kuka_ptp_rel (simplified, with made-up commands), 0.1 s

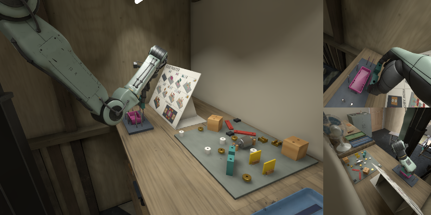R joints -45 25 100 41 -111 -37, 335 451 974, -22 -8 -97, -29 96 -1, 56, tips 19 8 149, 20 112 152, 8 54 76, -13 52 67. Torso joints 668. Base. Camera 383 -501 1277, 6 93 -37, 99 -9 -7

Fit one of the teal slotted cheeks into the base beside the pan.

PTP_REL {A1 -0.06, A2 -0.13, A3 -0.21, A4 -0.11, A5 0.29, A6 -0.20}
GRIP(40.8)
